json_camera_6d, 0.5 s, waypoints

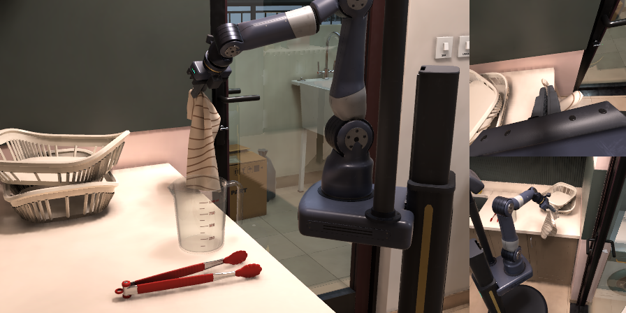R -110 -184 1538, -43 52 74, 80 -17 58, 4. Camera 520, -1 -96 -28
{"arm": {"position": [-0.110, -0.184, 1.538], "rotation": [-0.423, -0.839, 0.343, 0.800, -0.168, 0.576], "gripper": 0.004}}

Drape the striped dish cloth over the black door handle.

{"arm": {"position": [-0.110, -0.184, 1.538], "rotation": [-0.425, -0.836, 0.346, 0.799, -0.168, 0.578], "gripper": 0.005}}
